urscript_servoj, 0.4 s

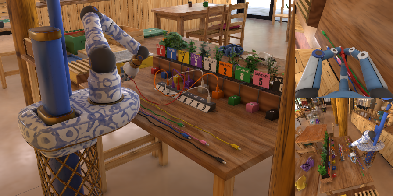R joints -76 61 -55 120 111 78 38, 373 373 886, -8 68 -73, 8 -73 -68, 6, tips 0 -16 145, 6 4 145, -9 5 145. Torso joints 576. Base. Camera -537 -1203 1505, 52 77 -38, 82 -57 -4
servoj([-1.3328, 1.0622, -0.9641, 2.0863, 1.9324, 1.3697, 0.6693])
rq_move(244)
set_thumb([0.000, -0.016, 0.145])
set_index([0.006, 0.004, 0.145])
set_middle([-0.009, 0.005, 0.145])
set_torso([0.576])
set_base([0.000, 0.000, 0.0000])

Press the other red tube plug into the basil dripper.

servoj([-1.3912, 1.0372, -1.0246, 2.0785, 1.8653, 1.3313, 0.7512])
rq_move(188)
set_thumb([0.000, 0.013, 0.124])
set_index([-0.031, -0.018, 0.105])
set_middle([0.028, -0.016, 0.107])
